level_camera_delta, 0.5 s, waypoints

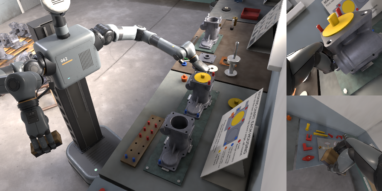R -374 660 512, -1 100 0, 41 0 -91, 42, tips 16 15 124, 26 73 125, 6 73 124, -15 73 121. L 293 949 1144, 4 99 -11, -83 10 55, 1, tips 16 -38 123, 24 -56 125, 6 -53 124, -14 -43 56. Base. Camera 1040, -5 67 74, 100 7 0

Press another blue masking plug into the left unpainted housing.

R499500501500500500485t503535491i498481495m501490497r501495499 L500485501500500500504t500502500i500498500m500498500r500500500 B500500500
